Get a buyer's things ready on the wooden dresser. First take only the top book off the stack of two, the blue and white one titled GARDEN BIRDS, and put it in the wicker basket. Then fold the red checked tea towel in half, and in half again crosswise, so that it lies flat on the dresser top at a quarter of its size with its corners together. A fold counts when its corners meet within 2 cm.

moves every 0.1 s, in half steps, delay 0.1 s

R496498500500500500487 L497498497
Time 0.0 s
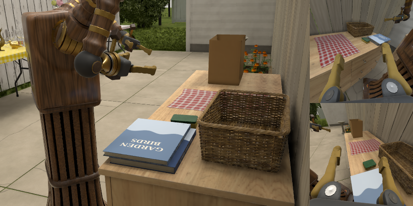C519 R484546491559517579574528439100e470470469 L478557626549517414424461449100e397491680

R488518498494498490500
R477550503486496471470
R464584508476494451500e517584412
R455610511469492437486e519622389
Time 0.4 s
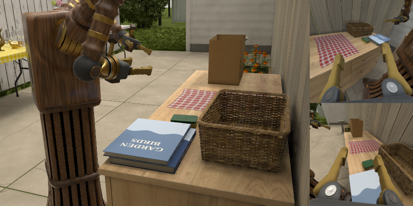C519 R482553492560514579578514439070e470476460 L478557626549517414424461449100e397491680

R449620512460492432500e522642397
R446618511455494430487e503642404
R445606502449498432500e486624422 L496498500
R447594495446502433494e480608439
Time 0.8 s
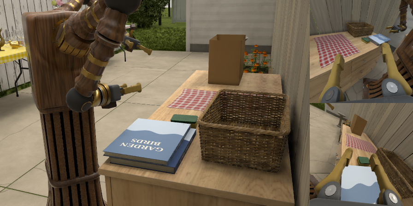C519 R474572493562509578576470443047e470501442 L479557626549517414424461449100e397491680

R451582489443508437500e477596453
R453572484440512440496e475586463
R454562477439518443500
R455554473437520443496
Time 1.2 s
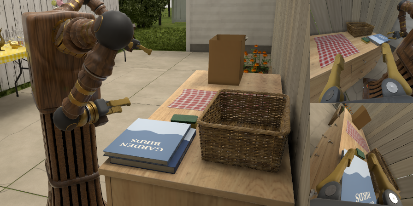C519 R467584491570510571555429456037e465519434 L478557626549517414424461449100e397491680

R454548471437522445500
R457544472437522445497
R459542471441522448500
R462538474447522452500
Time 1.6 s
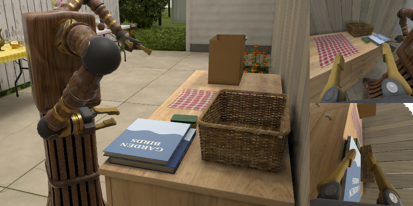C519 R460592487581509558525405480030e456533429 L478557626549517414424461449100e397491680

R469528480460516464500
R480516488475510480500
hold
R497502499497502497500
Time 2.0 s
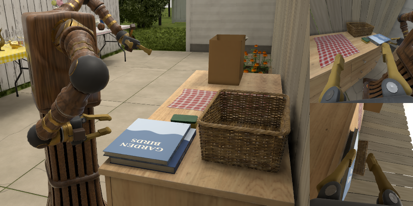C519 R456596484586506551509400497030e451541428 L478557626549517414424461449100e397491680

hold
hold
R513518499
R525536499
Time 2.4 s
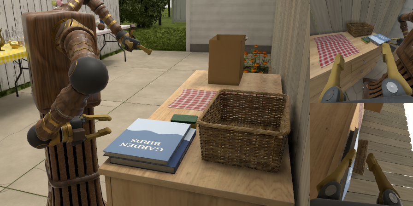C519 R456596484586505550508400497030e451541428 L478557626549517414424461449100e397491680

R540546497
R545542493
R546528491
R544516487
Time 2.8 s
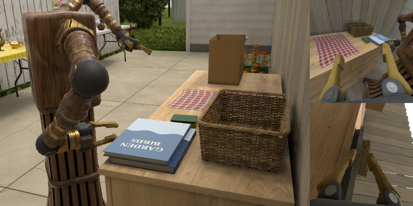C519 R463603484586505550508400496030e451542429 L478557626549517414424461449100e397491680

R538506487
R530502488
R516502492
R507504495
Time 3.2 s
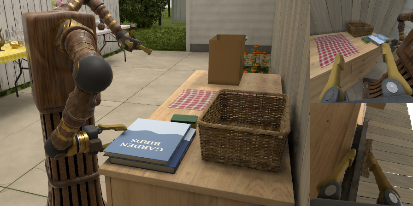C519 R469604482586505550508400497030e453540429 L478557626549517414424461449100e397491680

hold
hold
hold
R497502499500500500470
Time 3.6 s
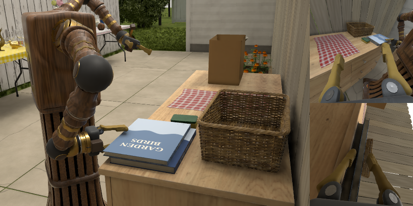C519 R470604482586505550508400497030e453540429 L478557626549517414424461449100e397491680

hold
R497500499
hold
hold
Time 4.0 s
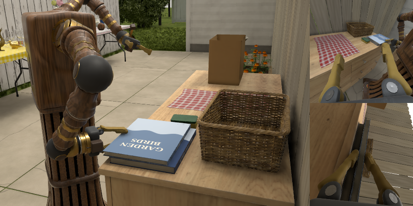C519 R470605482586506550508400497016e453540429 L478557626549517414424461449100e397491680

hold
hold
hold
hold
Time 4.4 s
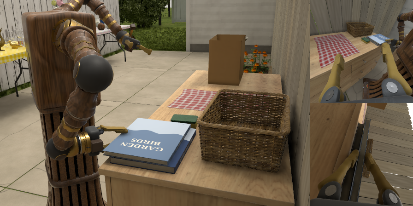C519 R470604482586506550508400498015e453540429 L478557626549517414424461449100e397491680

hold
R495500498
hold
hold
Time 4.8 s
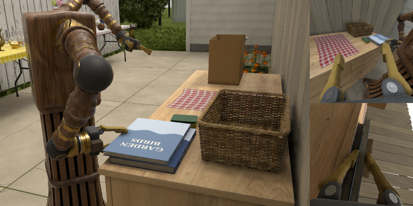C519 R469604482586506550508400498015e453540429 L478557626549517414424461449100e397491680

hold
hold
R501474497508500514500
R505446496513500527500
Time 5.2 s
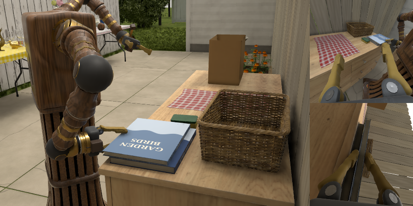C519 R469604482586506551509400498015e454539429 L478557626549517414424461449100e397491680

R512424493516500541500
R516418492518500545500
R522418489520502544500
R525420488520502544500
